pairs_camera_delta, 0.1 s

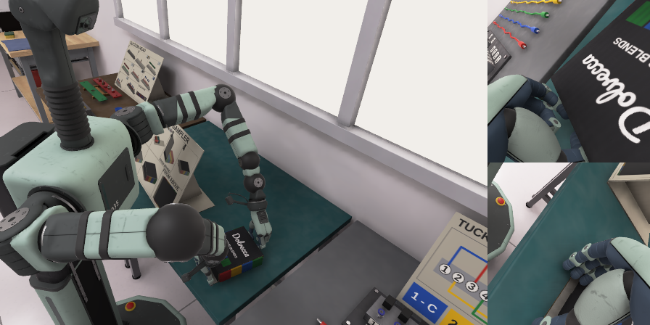R -112 327 917, 10 87 49, -48 -39 79, 59, tips 13 4 104, 18 75 106, 3 74 105, -10 75 102. L 35 265 1018, -20 84 50, -49 -53 69, 9, tips 15 -24 90, 15 -55 92, 5 -36 62, -8 -34 56. Base. Camera 1689, 6 -81 -59

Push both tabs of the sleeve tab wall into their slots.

R: position x=+0 y=+2 z=+1 rotation rx=+0.0 ry=+0.2 rz=+0.1 grip=+1 thumb thumb_x=+0 thumb_y=+0 thumb_z=+0 index index_x=+0 index_y=+0 index_z=+0 middle middle_x=+0 middle_y=+0 middle_z=+0 ring ring_x=-1 ring_y=+0 ring_z=+0 | L: position x=+0 y=+0 z=+0 rotation rx=+0.0 ry=-0.1 rz=-0.1 grip=-1 thumb thumb_x=+2 thumb_y=-1 thumb_z=+0 index index_x=+0 index_y=+0 index_z=+0 middle middle_x=+0 middle_y=+0 middle_z=+1 ring ring_x=+0 ring_y=+0 ring_z=+1 | base forward=+0 left=+0 turn_left=+0.0
